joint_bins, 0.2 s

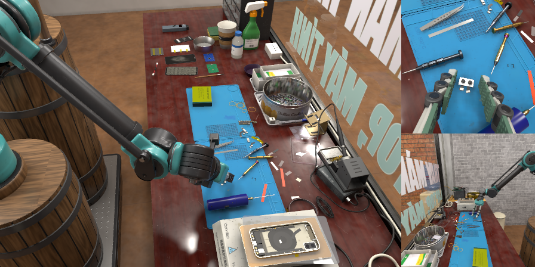R joints -68 40 136 36 82 -79, 342 664 40, -48 35 -81, 59 80 0, 38. Camera 954 514 802, -72 10 -69, 15 99 0

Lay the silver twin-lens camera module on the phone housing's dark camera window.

127 131 131 128 128 128 83
